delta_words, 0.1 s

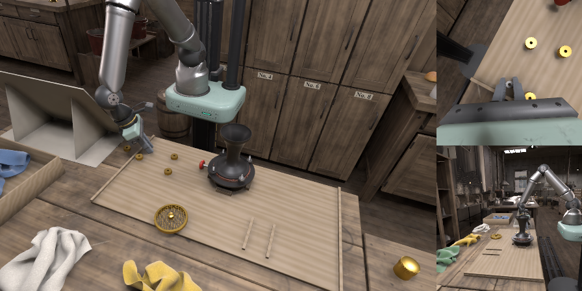R -206 585 703, 42 91 8, 20 0 -98, 15. Camera 610, 4 62 78, 100 -6 0

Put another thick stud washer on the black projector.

R right 1 up 3 near 1 tipaway 0 close 15
